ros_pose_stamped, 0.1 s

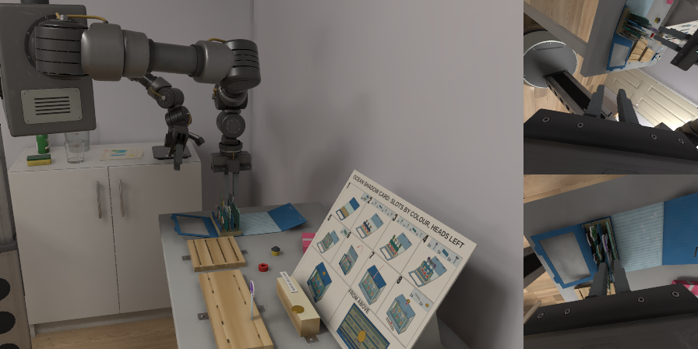R 520 -58 106, 0 0 -100, 98 -22 0, 13. L 444 191 140, -30 -77 -56, 4 -60 80, 24. Base. Camera -68 -1323 602, 46 84 -30, 88 -48 1
right_pose: {position: {x: 0.5197, y: -0.0579, z: 0.1057}, orientation: {x: -0.780, y: -0.626, z: -0.001, w: 0.000}}
right_gripper: {position: 0.0126}
left_pose: {position: {x: 0.4442, y: 0.1910, z: 0.1397}, orientation: {x: 0.882, y: -0.050, z: -0.145, w: 0.446}}
left_gripper: {position: 0.0242}
base: {forward: 0.0000, left: 0.0000, turn_left: 0.000}

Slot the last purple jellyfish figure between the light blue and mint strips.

right_pose: {position: {x: 0.5169, y: -0.0660, z: 0.1282}, orientation: {x: -0.780, y: -0.626, z: -0.001, w: 0.000}}
left_pose: {position: {x: 0.4441, y: 0.1909, z: 0.1397}, orientation: {x: 0.882, y: -0.050, z: -0.145, w: 0.446}}
